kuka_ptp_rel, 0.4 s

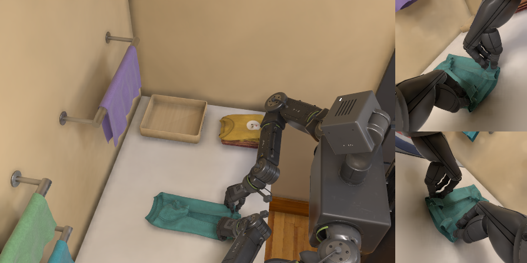R joints 49 52 -88 142 14 -75 77, 347 -86 829, 0 9 -100, 95 31 3, 1, tips 13 31 105, 18 44 106, 1 44 106, -11 38 102, -23 40 91. L joints 75 31 -112 134 19 -76 98, 355 8 828, 0 -9 -100, -93 37 -4, 0, tips 14 -31 104, 18 -43 106, 7 -43 105, -11 -38 102, -23 -40 92. Torso joints 695. Base. Camera 322 707 2121, 13 -65 -75, -98 -19 0

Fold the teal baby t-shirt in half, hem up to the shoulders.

R: PTP_REL {A1 5.29, A2 0.20, A3 1.55, A4 0.91, A5 7.24, A6 -1.11, A7 -0.72}
R: GRIP(0.0)
L: PTP_REL {A1 3.81, A2 0.42, A3 3.03, A4 0.64, A5 6.90, A6 -0.03, A7 -1.89}
